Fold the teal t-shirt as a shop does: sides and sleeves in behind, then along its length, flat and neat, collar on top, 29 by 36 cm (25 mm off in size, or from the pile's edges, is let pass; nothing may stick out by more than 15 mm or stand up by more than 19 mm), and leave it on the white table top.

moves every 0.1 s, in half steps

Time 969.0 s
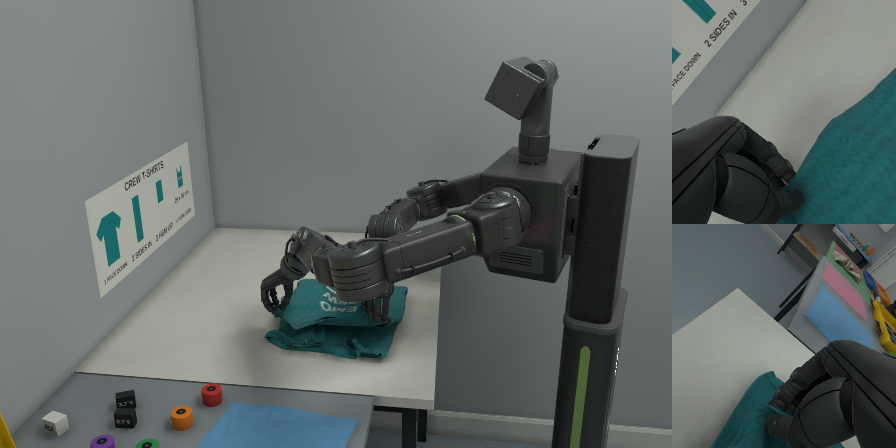C520 R526676578500600500475500403000t513533603i517544605m504545605r489540602l476542592e563637667 L466678596501600500589499454002t514467604i517453606m503451605r489457602l477456591e510619515

hold
L502498500
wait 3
R503492503 L503494503
R504486507 L503490505
R505478514 L504486509
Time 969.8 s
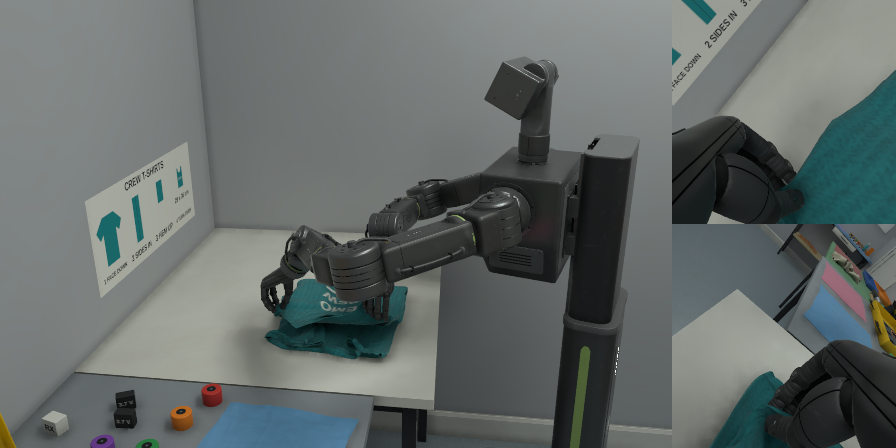C520 R526675578500600500475500403000t513533603i517544605m504545605r489540602l476542592e563637668 L466677597501600500589499454002t514467604i517453606m503451605r489457602l477456591e510619515

R506472518 L505482512
R507466522 L505478514
R509460523 L507474514
R507460520 L505474514
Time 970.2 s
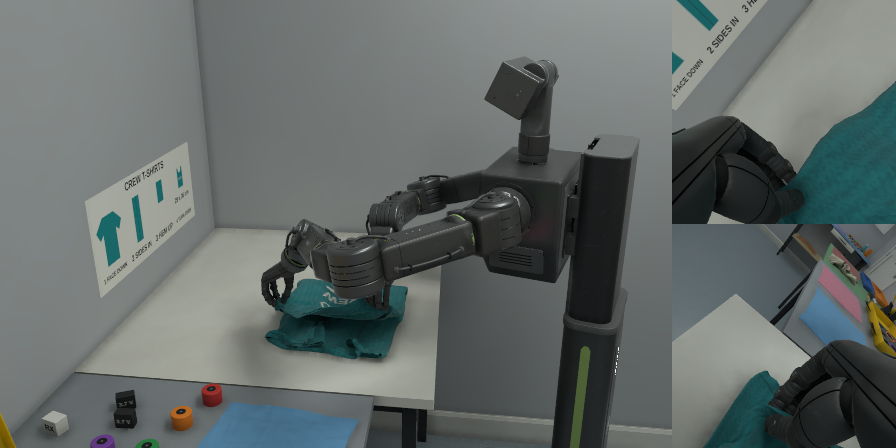C520 R527670582500600500475500403000t513533603i517544605m504545605r489540602l476542592e563635671 L466674599501600500589499454002t514467604i517453606m503451605r489457602l477456591e510618516

R506460518 L505474512
R505462515 L504476509
R505464512 L504476509
R504468509 L504478507
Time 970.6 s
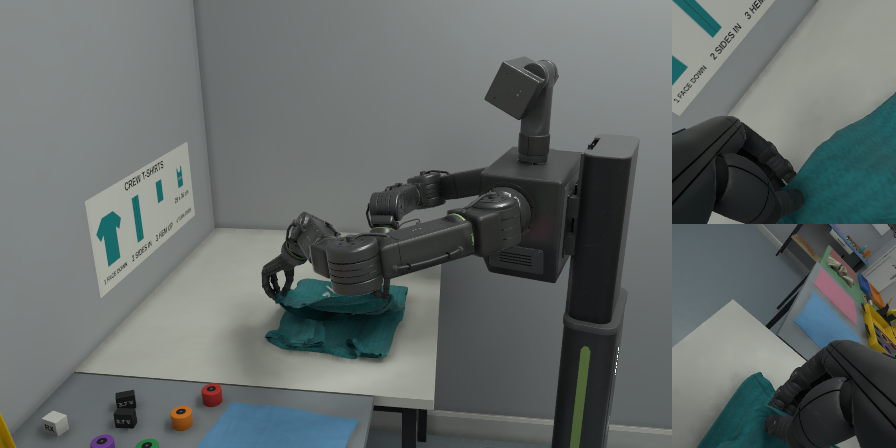C520 R527664584500600500475500403000t513533603i517544605m504545605r489540602l476542592e563632673 L467670600501600500589499454002t514467604i517453606m503451605r489457602l477456591e509617517

R505470505 L503480505
R505476505 L503482503
R503478503 L503484503
R501482502 L502488500
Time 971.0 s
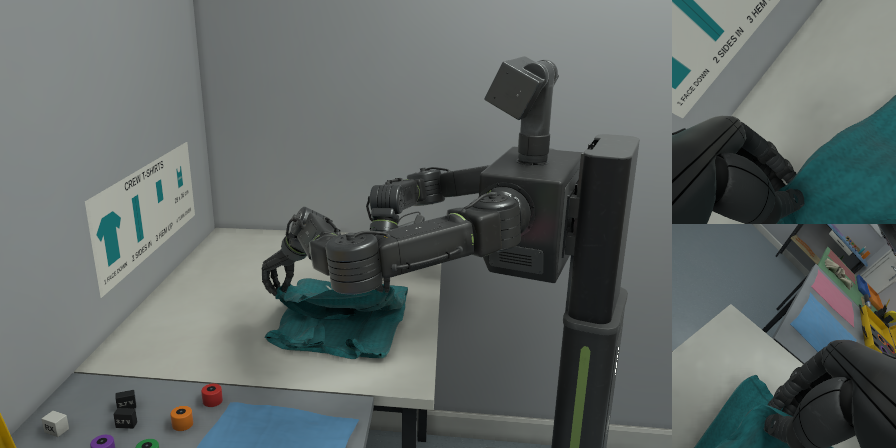C520 R527660585500600500475500403000t513533603i517544605m504545605r489540602l476542592e563630673 L467668601501600500589499454002t514467604i517453606m503451605r489457602l477456591e509616517

R502486500 L502490500
R501490494 L501490494
R501492488 L499490487
R499494479 L497492477
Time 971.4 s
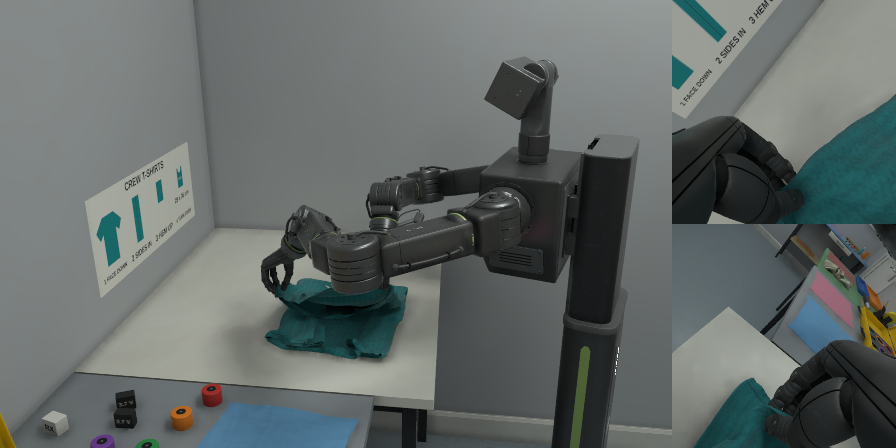C520 R527659584500600500475500403000t513533603i517544605m504545605r489540602l476542592e562629673 L466666600501600500589499454002t514467604i517453606m503451605r489457602l477456591e509616517

R498494473e487488478 L497494470
R497496468e485484476 L496496466
R497496468e485478478 L495496468
R498496475e488478483 L496496472
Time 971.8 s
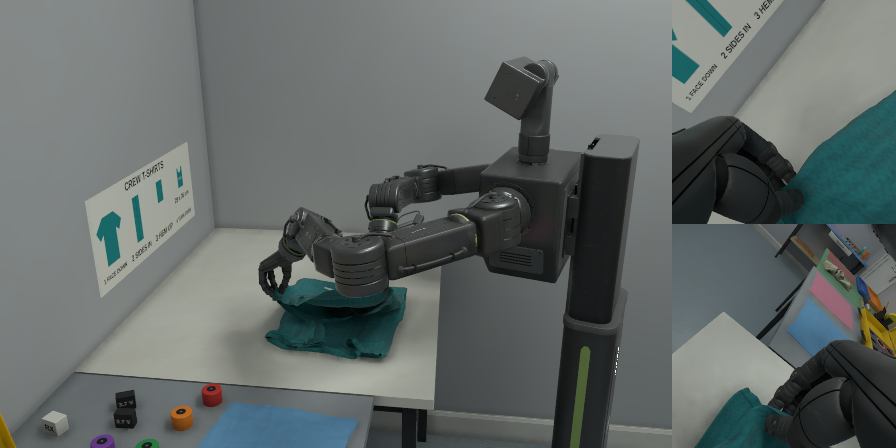C520 R526658579500600500475500403000t513533603i517544605m504545605r489540602l476542592e560627669 L465666594501600500589499454002t514467604i517453606m503451605r489457602l477456591e511615513

R498498481e489478485 L499496479
R499498487e494482492
Re497492495 L501498494
hold
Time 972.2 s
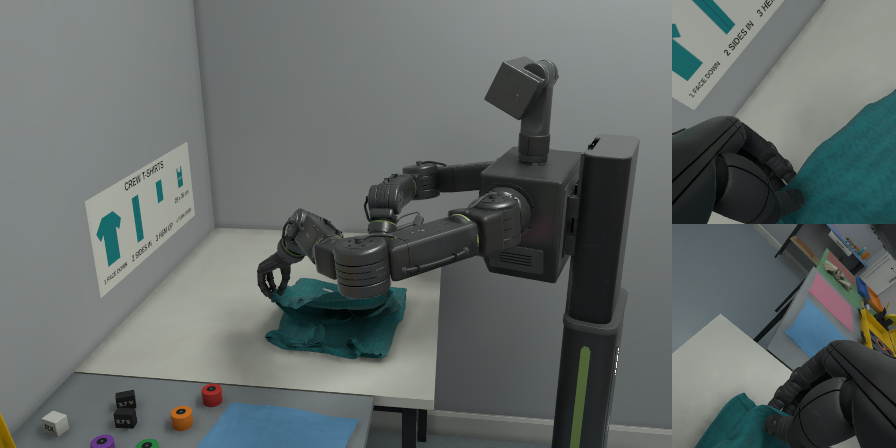C520 R526658577500600500475500403000t513533603i517544605m504545605r489540602l476542592e559624667 L465666592501600500589499454002t514467604i517453606m503451605r489457602l477456591e512615511

hold
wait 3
R502498499e500494502 L502498499
R503498497e497488497 L501498494
R502498492498500501500e495484495 L500498490
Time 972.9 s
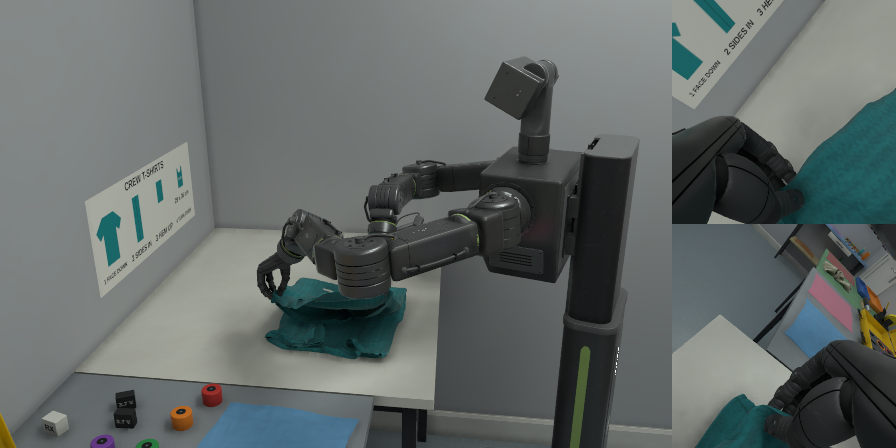C520 R526658576500600500475500403000t513533603i517544605m504545605r489540602l476542592e559623667 L465666592501600500589499454002t514467604i517453606m503451605r489457602l477456591e512615510

R501498488e494480492 L501496488
R500498484e494484490 L499496485
R498498481498500501500 L498496481
R497498479 L499496479
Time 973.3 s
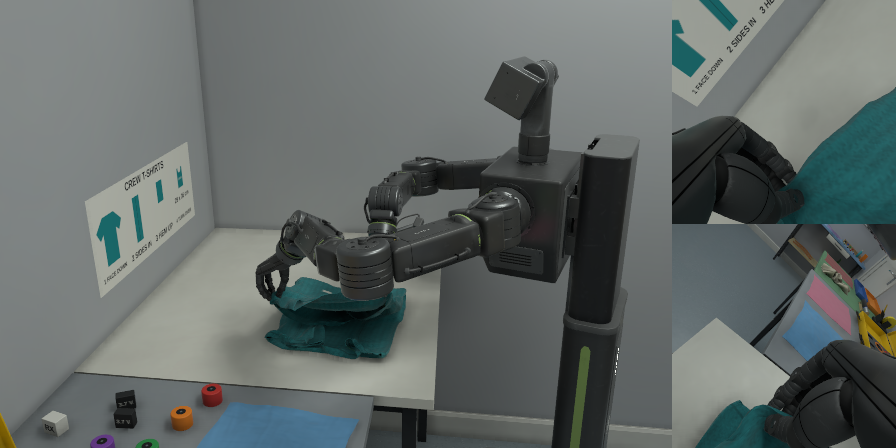C520 R525658574500600499475499403000t513533603i517544605m504545605r489540602l476542592e558620666 L465666590501600500589499454002t514467604i517453606m503451605r489457602l477456591e514615509

R497498479496500501500 L499498479
R499500477 L499498479
R499498477496500501500 L497498479500500502500
R499498479 L497496479
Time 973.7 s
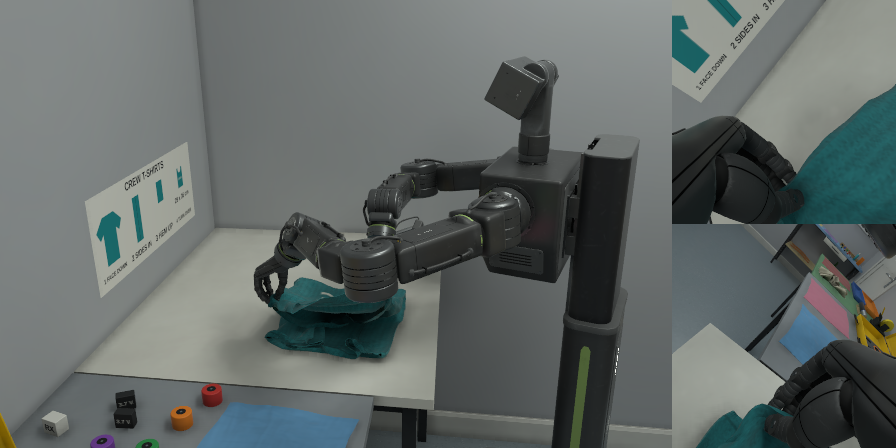C520 R525658570499600497475497403000t513533603i517544605m504545605r489540602l476542592e557621663 L464665586500600500589500454002t514467604i517453606m503451605r489457602l477456591e515615506

R499498479498500501500 L499496479
R499498479498500501500 L498496481
R498498483 L500498482
R499498485498500501500 L499498485
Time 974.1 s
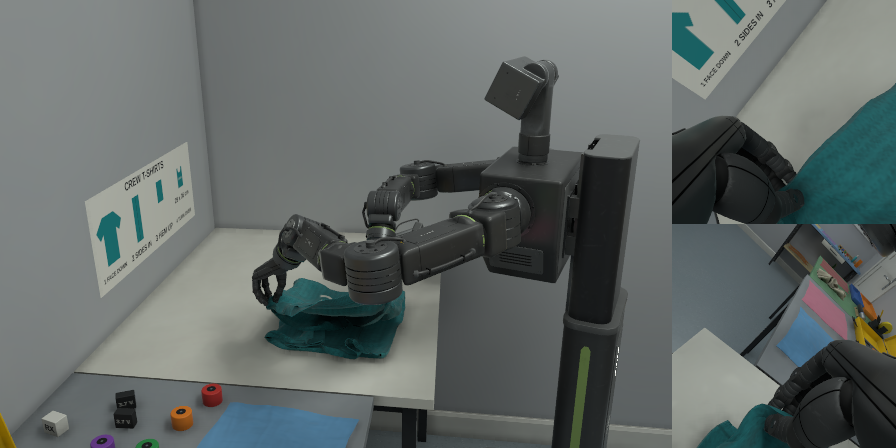C520 R524658567499600496475496403000t513533603i517544605m504545605r489540602l476542592e556621660 L463665582500600500589500454002t514467604i517452606m503451605r489457602l477456591e517614504

R500498490 L500498490
hold
hold
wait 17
R503504497 L502502499
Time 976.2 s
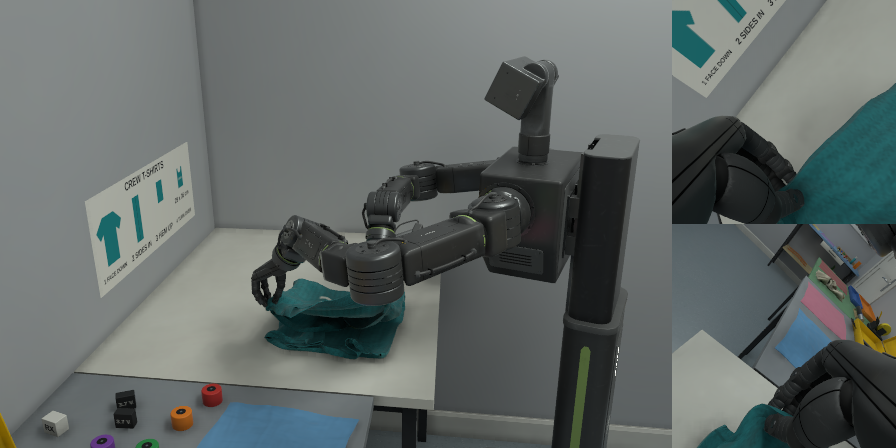C520 R524658565499600495476495403000t513533603i517544605m504545605r489540602l476542592e556621659 L463665581500600500589500454002t514467604i517452606m503451605r489457602l477456591e517614503

R503508495 L503504497
R502516492498500500500 L501510494
R502520490 L500514492
R501528488496500501500 L500520490
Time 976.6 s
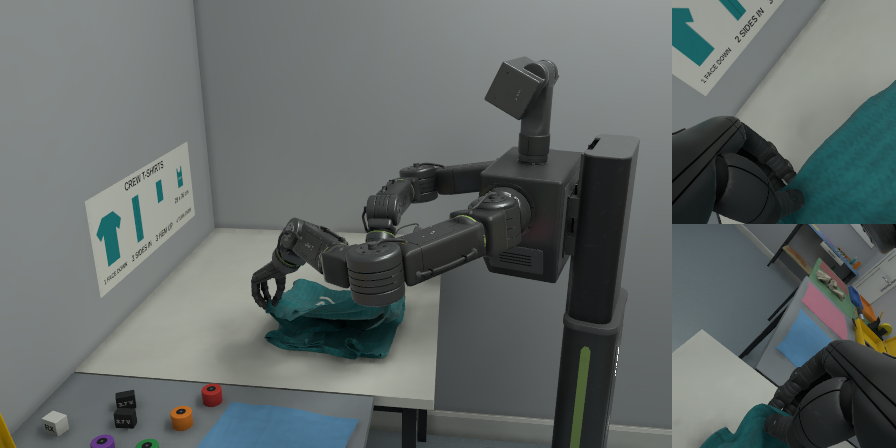C520 R524660564499600495476495403000t513533603i517544605m504545605r489540602l476542592e556623658 L463666581500600500589500454002t514467604i517452606m503451605r489457602l477456591e518615502

R502532484 L499524487
R502536482495500503500 L499526487
R502538482495500503500 L499528487
R500538484495500503500 L499528487
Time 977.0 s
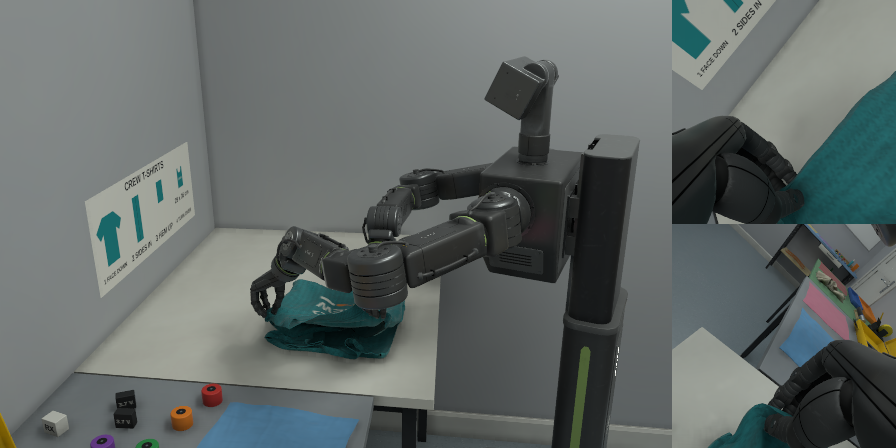C520 R524666561498600492476492403000t513533603i517544605m504545605r489540602l476542592e556627657 L462671578500600500589500454002t514467604i517452606m503451605r489457602l477456591e518616502

R500538484496500501500 L499528487
R500538484494500501500 L499528487
R502538482 L499528487
R502538482493500502500 L499528487
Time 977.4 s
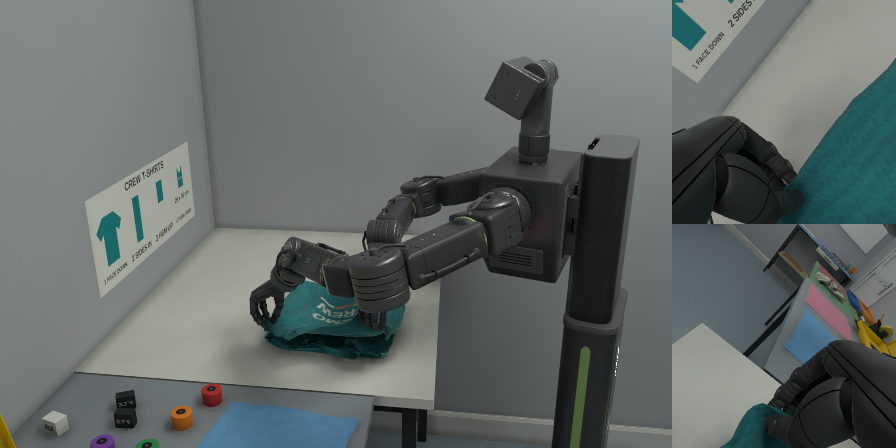C520 R523672559498599490476489404000t513533603i517544605m504545605r489540602l476542592e557631655 L462676576500600500589500454002t514467604i517452606m503451605r489457602l477456591e519617501

R502538482 L500528490
R502540484493500502500e512546484 L500530492
R503540488493502502500e515548487 L501530494e495502503
R503540495493502502500 L501530496
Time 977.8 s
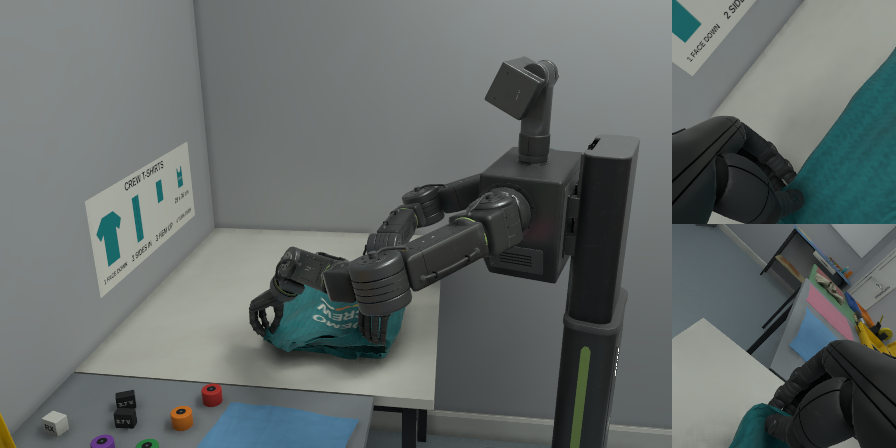C520 R523678556497599487476486404000t513533603i517544605m504545605r489540602l476542592e559637652 L462680575500600500589500454002t514467604i517452606m503451605r489457602l477456591e519618501

R504540499493500502500 L502530499
R504538501493500502500 L502528500
R504534501493500502500e517540498 L502526500
R504528501e519540496 L501522502
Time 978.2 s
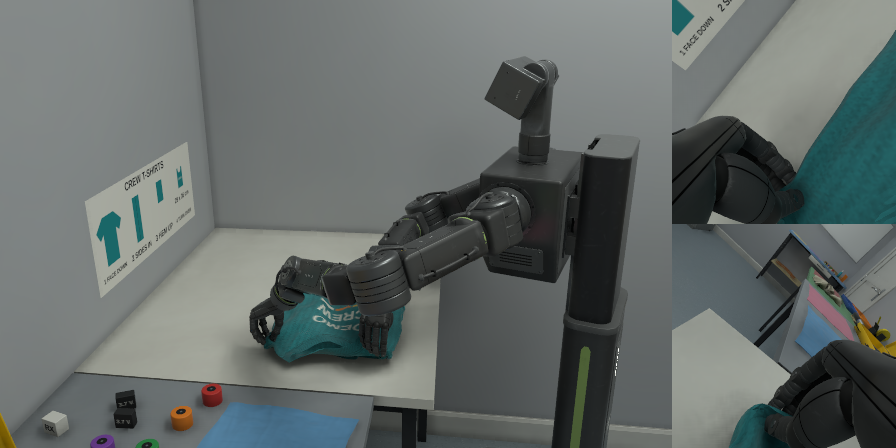C520 R523684555496598483476483405000t513533603i517544605m504545605r489540602l476542592e561643653 L461685575500600500589500454002t514467604i517452606m503451605r489457602l477456591e519619502

R504520501495500503500e517538496 L503516503
R504512501 L503510503
hold
L502500500
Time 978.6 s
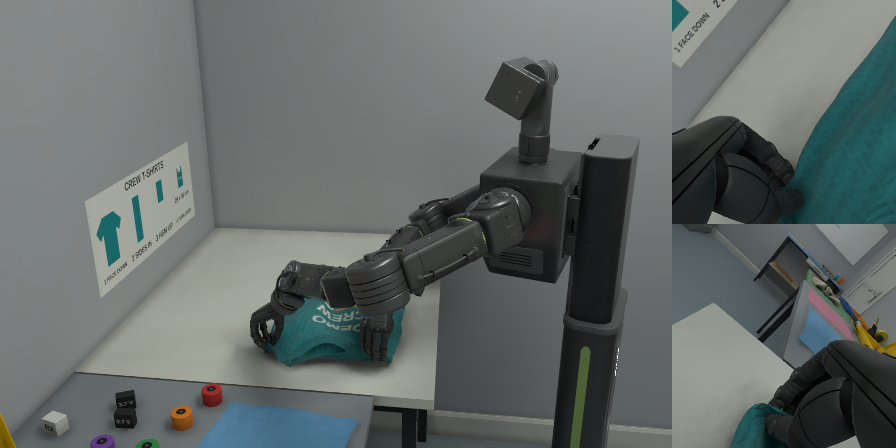C520 R523688555495598481476480405000t513533603i517545605m504545605r489540602l476542592e563648652 L461688575500600500589500454002t514467604i517453606m503451605r489457602l477456591e518620502

hold
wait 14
R500498498t501512496i500494498m500497499r500501500l500501500 L501498502i500508497
R501498496t501503499i500502500m500504500r499508501l498507501 L499498504t500498499i500500499m500497500r499493501l499493501
R501498494t500489501i500514501m500511500r499520502l498516501 L497498503t499512501i500489500m500488501r500483501l499485501
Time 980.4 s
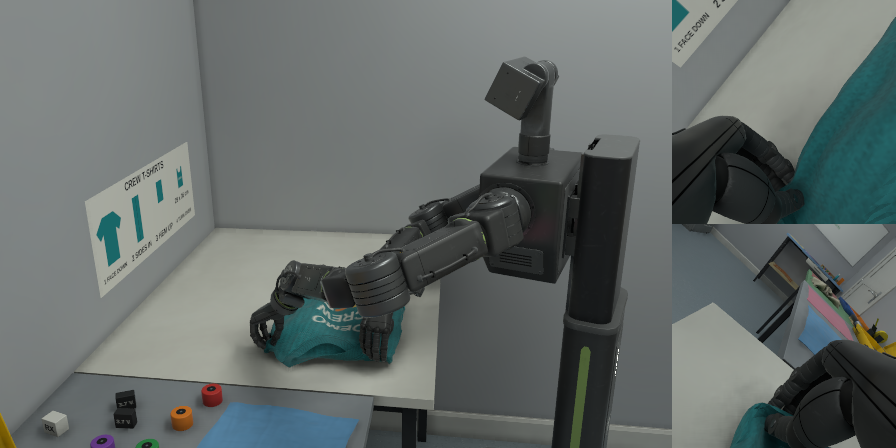C520 R523688555495598481476480405000t513533604i517545605m504546605r489542603l476543592e563648652 L461688575500600500589500454003t514467604i518452605m503451605r489456602l477455592e518620502

R501498494t500481501i500519500m500519500r500520500l500522500 L495500503t499520501i500485500m500485500r500479500l499481501
R501498494t500479501r501518499 L495500505t499521501i500482500m500487500r501485499l501483499
R499498494t500487500i500510500m500511500 L495500505t500513500i500490500
R499496494t500495500l502505499 L495498505t500505500r500496499l501495499
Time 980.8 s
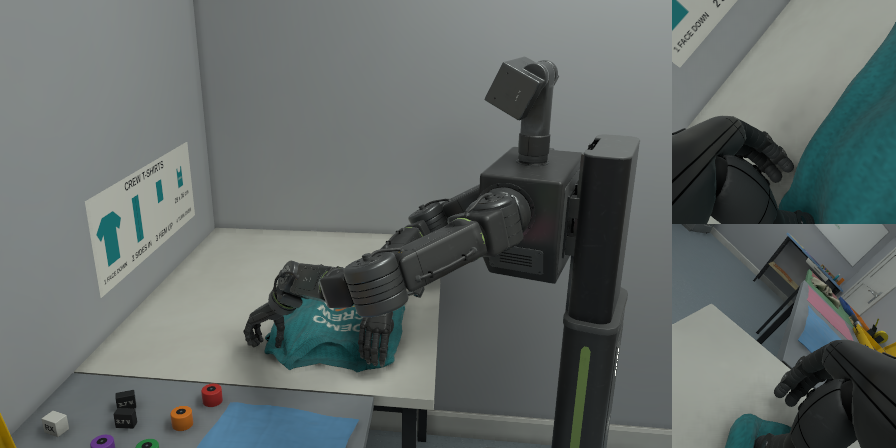C520 R523688554495598481476480405035t513516605i517562605m504563606r489563603l476564593e563648651 L460688575500600500589500454036t513485605i518436606m503436605r490437602l476436592e518620503

R499496494i500502500m500501500l501503499 L497498505
R502496492 L497498505r500498500l500499500
R501498494 L497498505t500499500
R501498494 L495498505
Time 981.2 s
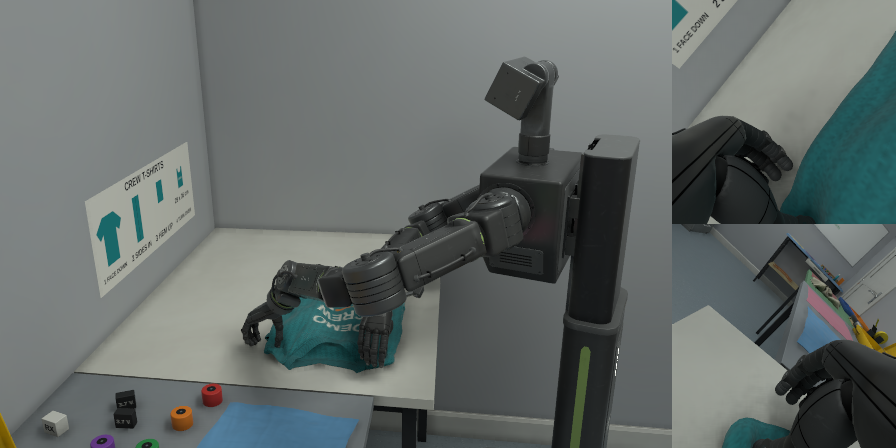C520 R523687553495598481476480405040t513513605i517565605m504566605r490566603l477567592e563648650 L459688576500600500589500454041t513488605i518434605m503434605r490434602l477433592e517620504

R501498494 L495498503
R501498494 L495500503
R501498494 L497500505
R499496494 L497500505
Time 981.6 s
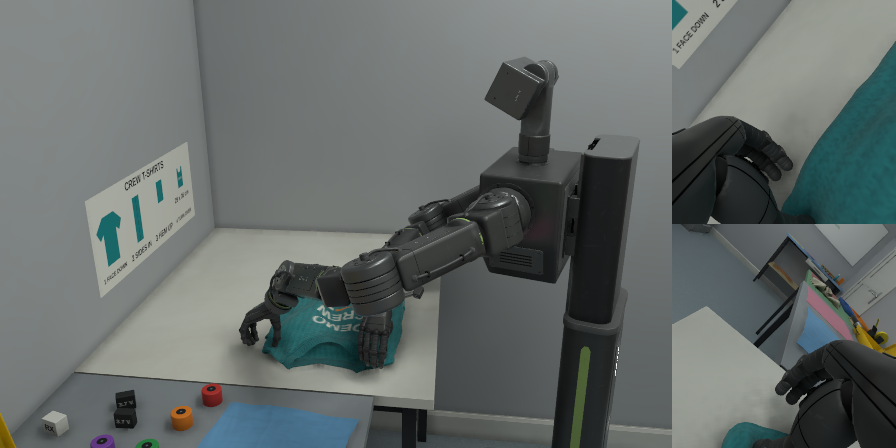C520 R522687552495598481476480405040t513513605i517565605m504565605r490566603l477567592e563648649 L458689577500600500589500454040t513487605i518434605m503434605r490434602l477433592e516621505

R500496492 L497498505
R500496490 L493498502
R503498488498500500500 L489498502
R504498484496500501500 L485498501
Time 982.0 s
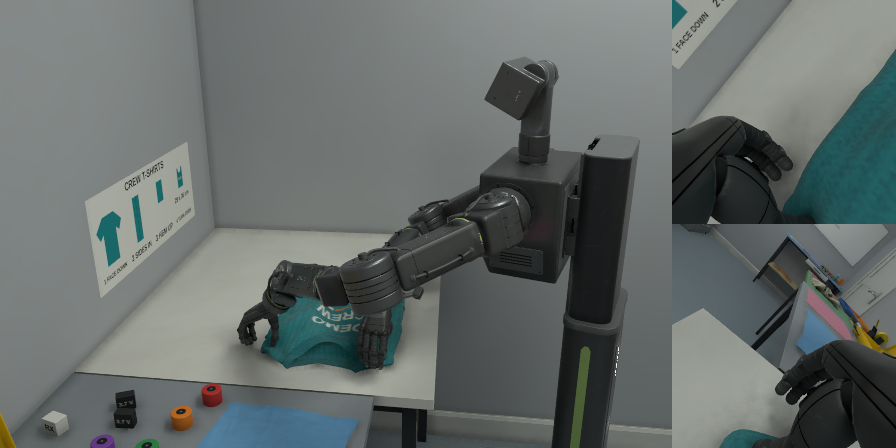C520 R522687550495598480476480405040t513513605i517565605m504565605r490566603l477568592e562647647 L456689577500600500589500454040t513487605i518434605m503434605r490434602l477433592e516621506

R502498482493500502500 L482496500
R502496482493500502500 L480494499
R503492486493500502500 L480492499
R504486491 L481488502
